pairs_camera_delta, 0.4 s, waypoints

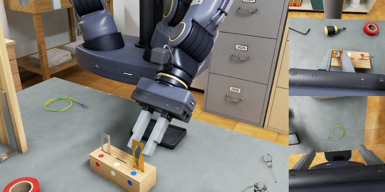R -260 -233 716, 0 90 44, -84 -24 49, 110. L -6 91 523, -43 88 -20, -79 -27 55, 24. Camera 398, 0 -90 -44

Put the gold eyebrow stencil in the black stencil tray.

R: position x=+0 y=+0 z=+0 rotation rx=-0.1 ry=+0.0 rz=+0.0 | L: position x=+0 y=-36 z=-6 rotation rx=+0.4 ry=+3.8 rz=-2.1 grip=-24
